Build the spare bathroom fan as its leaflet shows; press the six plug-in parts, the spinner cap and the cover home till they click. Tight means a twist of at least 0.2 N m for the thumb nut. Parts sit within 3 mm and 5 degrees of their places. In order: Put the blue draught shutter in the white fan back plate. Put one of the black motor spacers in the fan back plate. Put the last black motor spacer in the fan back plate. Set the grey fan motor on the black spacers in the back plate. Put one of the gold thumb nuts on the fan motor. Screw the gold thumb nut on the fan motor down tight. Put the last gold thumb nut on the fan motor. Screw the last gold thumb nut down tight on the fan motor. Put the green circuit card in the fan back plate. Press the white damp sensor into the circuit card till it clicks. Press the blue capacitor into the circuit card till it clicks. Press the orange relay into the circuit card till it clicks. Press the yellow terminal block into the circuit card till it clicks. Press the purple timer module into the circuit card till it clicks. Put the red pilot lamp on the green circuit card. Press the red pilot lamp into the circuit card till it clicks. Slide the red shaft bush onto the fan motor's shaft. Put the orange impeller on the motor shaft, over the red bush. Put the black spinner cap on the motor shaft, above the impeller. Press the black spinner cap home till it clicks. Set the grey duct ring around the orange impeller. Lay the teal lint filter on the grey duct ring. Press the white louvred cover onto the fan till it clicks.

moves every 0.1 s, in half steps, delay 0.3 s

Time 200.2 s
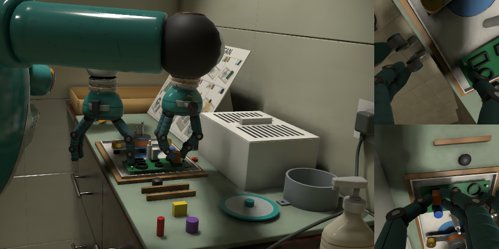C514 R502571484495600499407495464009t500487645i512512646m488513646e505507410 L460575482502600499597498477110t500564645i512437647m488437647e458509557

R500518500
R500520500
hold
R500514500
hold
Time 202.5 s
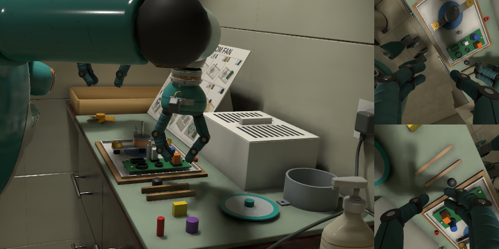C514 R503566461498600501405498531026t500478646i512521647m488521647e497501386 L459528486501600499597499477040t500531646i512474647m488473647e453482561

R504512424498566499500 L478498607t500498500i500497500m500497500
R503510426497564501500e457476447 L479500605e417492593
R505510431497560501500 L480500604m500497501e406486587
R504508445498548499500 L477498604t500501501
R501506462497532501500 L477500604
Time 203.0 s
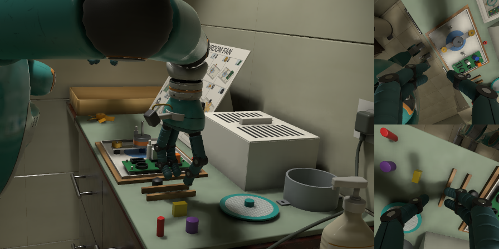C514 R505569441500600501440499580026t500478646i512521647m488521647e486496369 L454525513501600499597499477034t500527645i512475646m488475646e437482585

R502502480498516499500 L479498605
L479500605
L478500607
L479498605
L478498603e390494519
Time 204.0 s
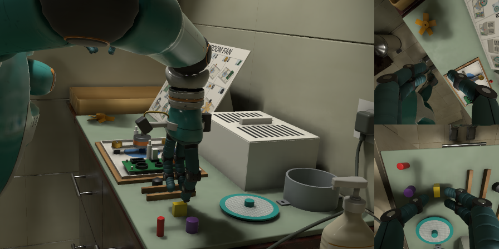C514 R505570432501600500463501593026t500478646i512521647m488521647e481494363 L442524572500600499597499477037t500528646i512474646m488474647e380483608

L485540570
L491562543
L496574523
L498576508
L498576499
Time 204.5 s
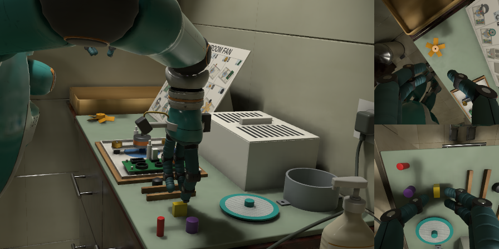C514 R505570432501600500463501593026t500478646i512521647m488521647e481494363 L438532591500600499597500477037t500528646i512474646m488474647e365481606

L501576498
L501576498
L500576500
L500574500
L500574500
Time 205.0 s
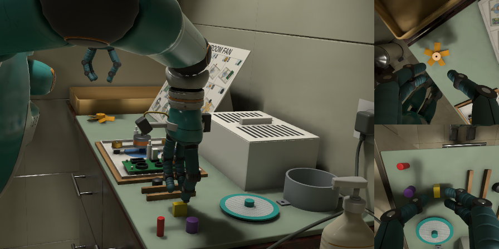C514 R505570432501600500463501593026t500478646i512521647m488521647e481494363 L438554591500600499597500477037t500528646i512474646m488474647e365484606

L500564500
L499548502
L500526500
hold
hold
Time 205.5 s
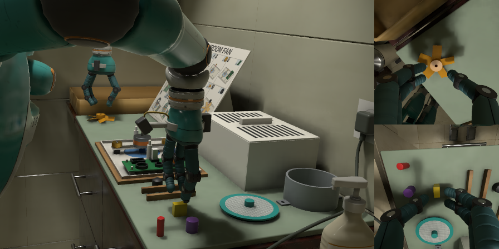C514 R505570432501600500463501593026t500478646i512521647m488521647e481494363 L438570591500600499597500477037t500528646i512474646m488474647e368489608

hold
R500514500499502502500
R499528502499504502500
R499534502
R498528499
R498516499
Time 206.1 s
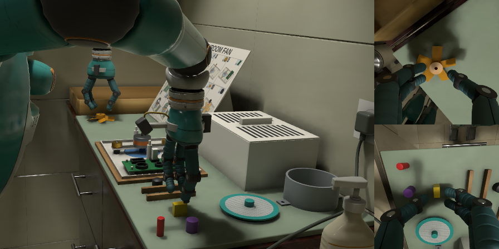C514 R505573432500600499464501593026t500478646i512521647m488521647e482495364 L438571591500600499597500477037t500528646i512474646m488474647e368489608

hold
hold
Rt500505500i500496500m500496500
Rt500506500i500495500m500495500
Rt500506500m500495500
Rt500506500i500495500m500495500
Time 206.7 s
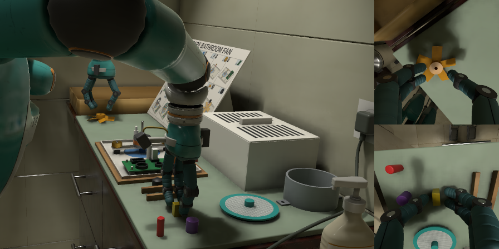C514 R505577432500600499465501594025t500479646i512520647m488520647e482497364 L438571591500600499597499477037t500528646i512474646m488474647e368489608

Rt500506500i500495500m500495500
Rt500506500i500495500m500495500
Rt500501500i500498500m500497500
Rt500507497i500496498m500496498
Rt500512494i500492496m500492496
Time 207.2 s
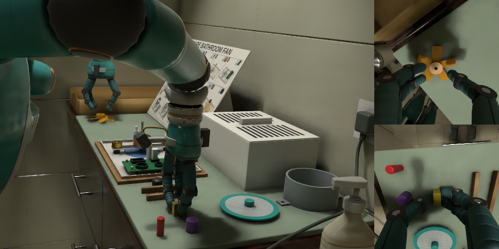C514 R505577432500600499465501594010t500487646i512514647m488514647e482497364 L438571591500600499597499477037t500528646i512474646m488474647e368489608

Rt500517492i500489495m500488495
R500498500
R499478502i500489496
R496456511
R483456541
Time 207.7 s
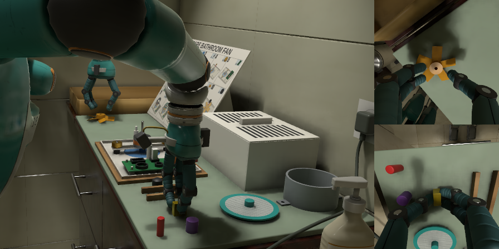C514 R505577432500600499465501594008t500488645i512513646m488513646e482497364 L438571591500600499597500477037t500528646i512474646m488474647e368489608

R468468572
R457482591
R455492594e557518577
R454496596e557518586
R454496596502498501500e550518593
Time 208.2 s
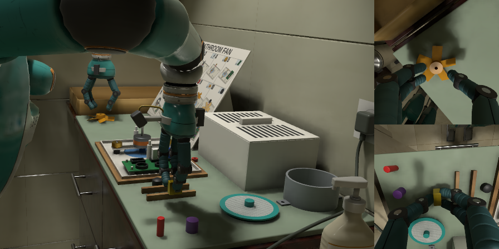C514 R499568445500600499465501594008t500488645i512513646m488513646e489497372 L438571591500600499597500477037t500528646i512474646m488474647e368489608

R454500596
R457498595
R456500592
R459498587
R470508561
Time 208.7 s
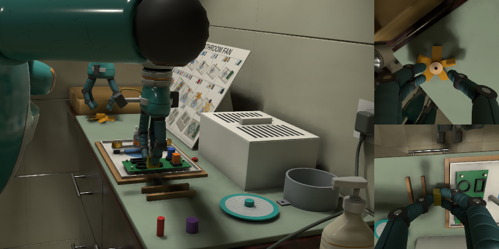C514 R487567471500600499464501593008t500488645i512513646m488513646e502503398 L438571591500600499597500477037t500528646i512474646m488474647e369489608

R483516534
R494512515
hold
hold
hold
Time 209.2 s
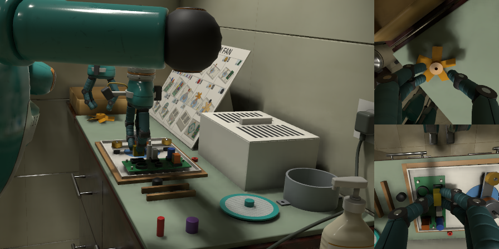C514 R480569485500600499464501593008t500488645i512513646m488513646e505506415 L438571591500600499597500477037t500528646i512474646m488474647e368489608

R502502497504498500500
R503504495508498502500
R500508496505500503500
R501510498
hold
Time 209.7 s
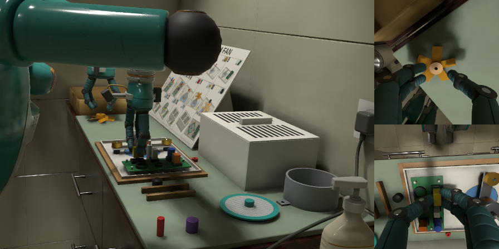C514 R480569485499600502463498593008t500488645i512513646m488513646e505507412 L438571591500600499597499477037t500528646i512474646m488474647e368489608

hold
hold
R500502500500498500500
R500502500500492500500
R500504500500488500500
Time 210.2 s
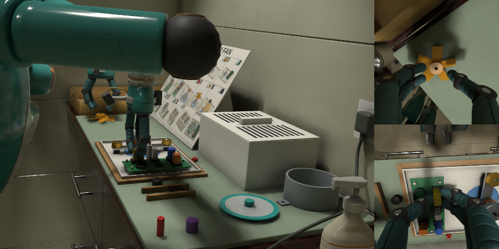C514 R480571484499600503463497593008t500488645i512513646m488513646e505508412 L438571591500600499597500477037t500528646i512474646m488474647e368489608

R500504500500506500500
R500504500500524500500
R500504500500514500500e502496501
R500506500500494500500
R500508500
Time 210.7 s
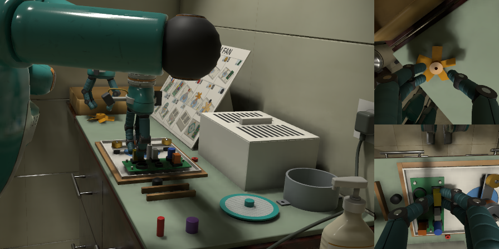C514 R480571484499600503468496595008t500488645i512513646m488513647e505508412 L438571591500600499597500477037t500528646i512474646m488474647e368489608

R500510500500496500500
R500514500
R500516500
R500518500
R501518498
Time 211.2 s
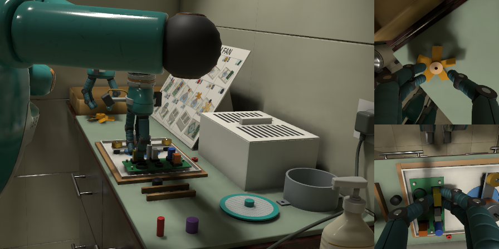C514 R480571484499600504463496593008t500489645i512513646m488513646e505508412 L438571591500600499597499477037t500528646i512474646m488474647e368489608

R500514500
hold
hold
R500508500t500507497i500494498m500493498
R500504500t500501500i500499500m500499500 L501500498
R500502500t500499500i500501500m500502500
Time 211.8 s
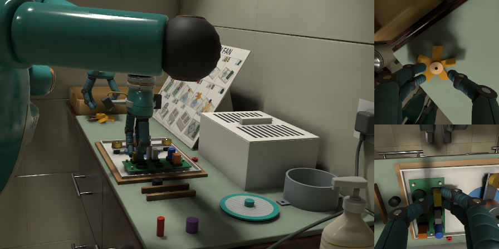C514 R480573484499600504463496593008t500489645i512513646m488513646e505508412 L438571591500600499597500477037t500528646i512474646m488474647e368489608

Rt500498500i500503500m500503500 L501498498501500498500
Rt500497500i500504500m500504500
R500498500t500494500i500505500m500505500
R501476498t500494500i500503500m500503500
R506454490500498500500i500501500
R519456458498492499500
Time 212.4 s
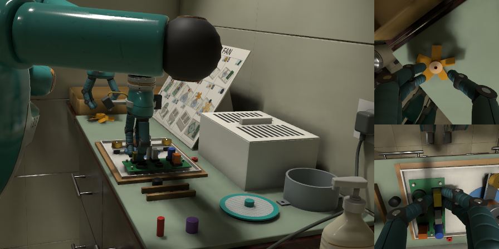C514 R480573484499600503463496593015t500485645i512517646m488517647e505508412 L438571591501600499597499477037t500528646i512474646m488474647e368489608

R535472423498486499500
R543490405497484501500
R546502400498482499500
R545508401498482499500e455478398
R546508400498482499500
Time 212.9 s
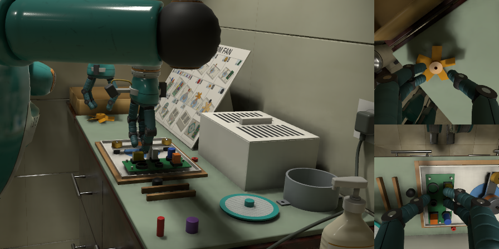C514 R487564470499600502456497590022t500480645i512519646m488519647e501502395 L438571591501600499597499477037t500528646i512474646m488474647e368489608

R545506401498482499500
R546508400498482499500
R546506400498482499500
R546508400497482498500
R545508401497482498500
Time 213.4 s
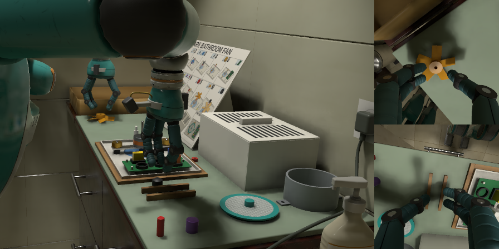C514 R498566446499600501443498582022t500480645i512519646m488519647e487496370 L438571591501600499597499477037t500528646i512474646m488474647e368489608

R543508409498482499500
R532514433498486499500
R518520460499492497500
R508514482
hold
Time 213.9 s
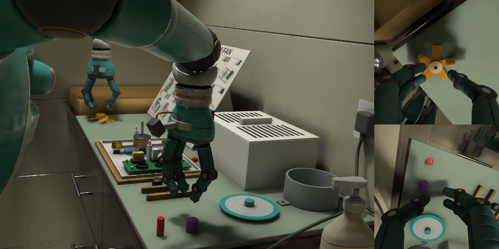C514 R510568420500600500430500571022t500480646i512519646m488519647e473491358 L438571591501600499597499477037t500528646i512474646m488474647e368489608

hold
hold
R499516502499500502500t500496500i500504500m500504500
R499530502
R497534501t500497500m500503500
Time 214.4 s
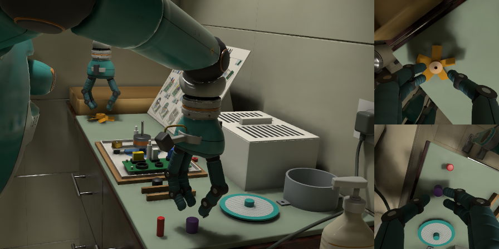C514 R511570417501600500429501570022t500480646i512519646m488519647e472491357 L438571591501600499597499477037t500528646i512474646m488474647e368489608

R497526501
R499516502
hold
R500500500
hold
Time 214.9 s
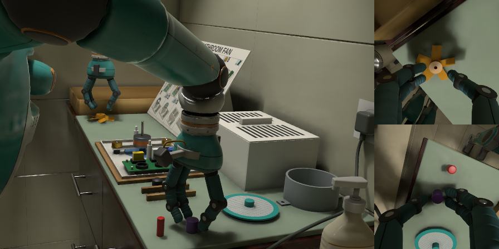C514 R511577418500600499429500570029t500476646i512523647m488522647e474493358 L438571591501600499597499477037t500528646i512474646m488474647e368489608

Rt500504500i500496500m500495500
Rt500505500i500495500
Rt500505500m500495500
Rt500505500i500495500m500494500
Rt500505500i500495500m500494500
Rt500505500i500495500m500494500
Rt500501500i500495500m500499500
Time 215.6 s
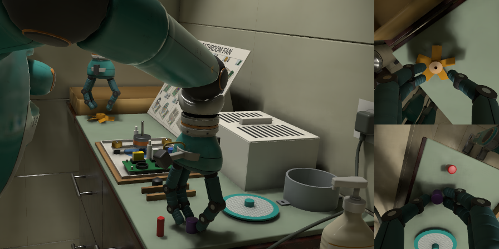C514 R511577418500600499429500570020t500481646i512518647m488518647e474493358 L438571591501600499597499477037t500528646i512474646m488474647e368489608

Rt500501499i500499500m500498499
Rt500506498i500497499m500494498
Rt500512495i500494497m500491496
R500496500t500511496
R499478502m500491497
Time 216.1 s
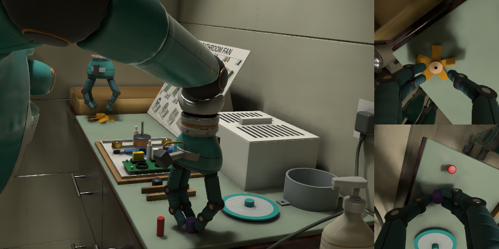C514 R511577418500600499429500570014t500483646i512514647m488515647e474493358 L438571591501600499597499477037t500528646i512474646m488474647e368489608

R498460508500494500500i500494498
R485456535500478500500
R470466564500460500500t500510496e527502525
R463480585500450500500i500493498e547512539
R462492591500446500500m500490496e555522548
